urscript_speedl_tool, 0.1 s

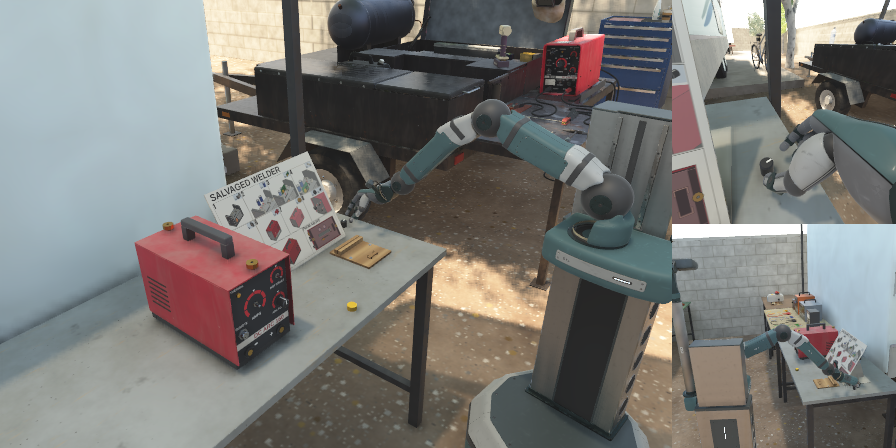R 32 777 1576, -62 77 -12, -20 0 98, 25, tips 15 19 124, 15 74 126, 6 43 74. Base. Camera 816, -1 46 89, 100 2 0

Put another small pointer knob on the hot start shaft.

speedl(in_tool([-0.002, 0.000, 0.066, 0.03, -0.02, 0.00]), a=5)
rq_move(190)
set_thumb([0.000, 0.000, 0.000])
set_index([0.000, 0.000, 0.000])
set_middle([0.000, 0.000, 0.000])
set_base([0.000, 0.000, 0.00])
